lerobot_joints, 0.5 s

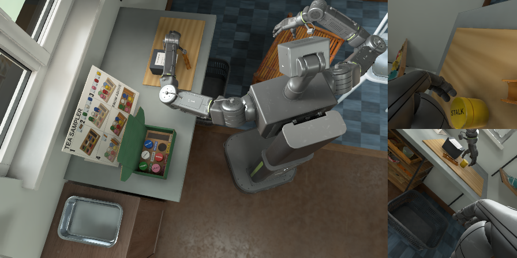R joints 44 60 -38 118 87 -73 -17, 453 -196 945, 0 0 -100, 45 89 0, 81, tips 13 -10 103, 18 89 104, 3 90 105, -11 90 102, -24 88 86. L joints 59 51 -58 76 59 -50 -21, 660 350 876, 24 32 -92, -81 59 0, 56, tips 13 -5 105, 20 -73 105, 5 -74 105, -8 -34 55, -18 -33 50. Torso joints 681. Base. Camera -257 370 2095, 31 1 -95, -28 -96 -10
{"right_j1.pos": 44.0, "right_j2.pos": 60.4, "right_j3.pos": -37.5, "right_j4.pos": 118.4, "right_j5.pos": 86.6, "right_j6.pos": -72.9, "right_j7.pos": -17.1, "right_grip.pos": 100, "right_thumb_x.pos": 12.6, "right_thumb_y.pos": -10.4, "right_thumb_z.pos": 103.3, "right_index_x.pos": 17.7, "right_index_y.pos": 89.1, "right_index_z.pos": 104.2, "right_middle_x.pos": 3.3, "right_middle_y.pos": 89.7, "right_middle_z.pos": 105.3, "right_ring_x.pos": -10.5, "right_ring_y.pos": 90.0, "right_ring_z.pos": 102.2, "right_little_x.pos": -23.6, "right_little_y.pos": 87.9, "right_little_z.pos": 85.7, "left_j1.pos": 59.0, "left_j2.pos": 50.9, "left_j3.pos": -58.1, "left_j4.pos": 76.4, "left_j5.pos": 59.3, "left_j6.pos": -49.8, "left_j7.pos": -20.6, "left_grip.pos": 69, "left_thumb_x.pos": 12.6, "left_thumb_y.pos": -5.1, "left_thumb_z.pos": 104.6, "left_index_x.pos": 20.3, "left_index_y.pos": -73.3, "left_index_z.pos": 105.3, "left_middle_x.pos": 5.1, "left_middle_y.pos": -73.8, "left_middle_z.pos": 105.0, "left_ring_x.pos": -8.3, "left_ring_y.pos": -33.6, "left_ring_z.pos": 55.4, "left_little_x.pos": -18.0, "left_little_y.pos": -32.8, "left_little_z.pos": 49.8, "t1.pos": 680.7, "forward.pos": 0.0, "left.pos": 0.0, "turn_left.pos": 0.0}

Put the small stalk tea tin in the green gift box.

{"right_j1.pos": 44.0, "right_j2.pos": 60.4, "right_j3.pos": -37.6, "right_j4.pos": 118.4, "right_j5.pos": 86.6, "right_j6.pos": -72.9, "right_j7.pos": -17.1, "right_grip.pos": 100, "right_thumb_x.pos": 12.5, "right_thumb_y.pos": -10.3, "right_thumb_z.pos": 103.3, "right_index_x.pos": 17.8, "right_index_y.pos": 89.0, "right_index_z.pos": 104.3, "right_middle_x.pos": 3.3, "right_middle_y.pos": 89.6, "right_middle_z.pos": 105.3, "right_ring_x.pos": -10.6, "right_ring_y.pos": 89.9, "right_ring_z.pos": 102.2, "right_little_x.pos": -23.6, "right_little_y.pos": 87.8, "right_little_z.pos": 85.8, "left_j1.pos": 57.9, "left_j2.pos": 50.5, "left_j3.pos": -58.2, "left_j4.pos": 75.9, "left_j5.pos": 58.8, "left_j6.pos": -48.5, "left_j7.pos": -20.5, "left_grip.pos": 70, "left_thumb_x.pos": 12.8, "left_thumb_y.pos": -4.8, "left_thumb_z.pos": 104.6, "left_index_x.pos": 20.3, "left_index_y.pos": -73.4, "left_index_z.pos": 105.3, "left_middle_x.pos": 5.1, "left_middle_y.pos": -73.9, "left_middle_z.pos": 105.0, "left_ring_x.pos": -8.4, "left_ring_y.pos": -33.7, "left_ring_z.pos": 54.7, "left_little_x.pos": -17.6, "left_little_y.pos": -33.1, "left_little_z.pos": 49.0, "t1.pos": 680.7, "forward.pos": 0.2, "left.pos": -0.1, "turn_left.pos": 0.0}
